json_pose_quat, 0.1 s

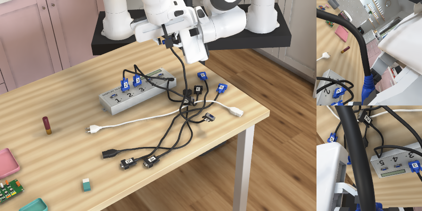R 712 -98 1076, -26 14 -96, 17 -97 -19, 42. L 693 -86 1058, 31 -95 -7, -53 -24 82, 15. Camera 2045 -56 1852, -78 -5 -63, -2 100 -6
{"right": {"position": [0.712, -0.098, 1.076], "rotation": [0.085, -0.984, -0.097, 0.122], "gripper": 0.042}, "left": {"position": [0.693, -0.086, 1.058], "rotation": [0.609, 0.724, -0.106, 0.306], "gripper": 0.015}}

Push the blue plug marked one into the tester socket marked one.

{"right": {"position": [0.711, -0.098, 1.071], "rotation": [0.085, -0.984, -0.096, 0.122]}, "left": {"rotation": [0.609, 0.724, -0.108, 0.307], "gripper": 0.000}}
